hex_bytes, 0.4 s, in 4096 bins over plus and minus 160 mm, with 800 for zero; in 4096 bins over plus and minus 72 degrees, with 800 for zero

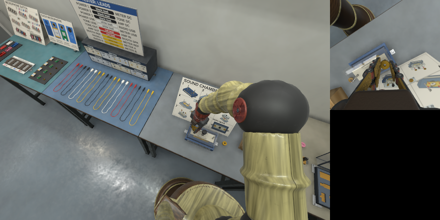R 187 870 340, 0 100 0, -62 0 78, 28. Base. Camera 986, 0 88 47, 100 0 0

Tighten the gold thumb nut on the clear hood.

7FA7F68027FD802D4DD54800800800
